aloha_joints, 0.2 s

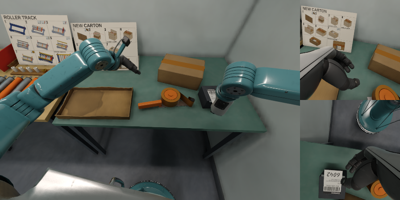R joints 98 40 -101 113 65 -84 -78, 514 -216 167, 76 -36 -54, -49 22 -84, 26, tips 15 26 124, 21 67 126, 4 67 125. L joints 55 43 -43 116 35 -80 109, 573 171 223, 30 -61 -73, -76 -62 21, 30, tips 15 -24 125, 21 -69 125, 4 -69 125. Torso joints 284. Base. Head 12 52. Camera 151 16 572, 60 13 -79, 21 -98 0
[0.951, 0.746, -0.757, 2.022, 0.619, -1.402, 1.899, 0.31, 0.015, -0.024, 0.125, 0.021, -0.069, 0.125, 0.004, -0.069, 0.125, 1.703, 0.691, -1.766, 1.978, 1.129, -1.462, -1.358, 0.27, 0.015, 0.026, 0.124, 0.021, 0.067, 0.126, 0.004, 0.067, 0.125, 0.284, 0.000, 0.000, 0.000, 0.210, 0.908]

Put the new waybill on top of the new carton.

[0.952, 0.745, -0.757, 2.021, 0.619, -1.402, 1.898, 0.30, 0.015, -0.024, 0.125, 0.021, -0.069, 0.126, 0.004, -0.069, 0.125, 1.653, 0.683, -1.822, 1.920, 1.056, -1.378, -1.358, 0.27, 0.015, 0.026, 0.124, 0.021, 0.067, 0.125, 0.004, 0.067, 0.125, 0.284, 0.000, 0.000, 0.000, 0.208, 0.907]
